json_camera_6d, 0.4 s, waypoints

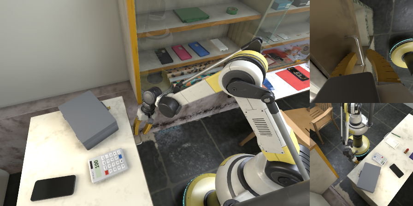R -83 168 904, -28 79 55, 88 -1 47, 31. Camera 906, 2 -62 -78
{"arm": {"position": [-0.083, 0.168, 0.904], "rotation": [-0.375, -0.617, 0.692, 0.884, -0.013, 0.467], "gripper": 0.031}}

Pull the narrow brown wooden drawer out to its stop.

{"arm": {"position": [-0.089, 0.183, 0.915], "rotation": [-0.375, -0.617, 0.692, 0.884, -0.013, 0.467], "gripper": 0.031}}
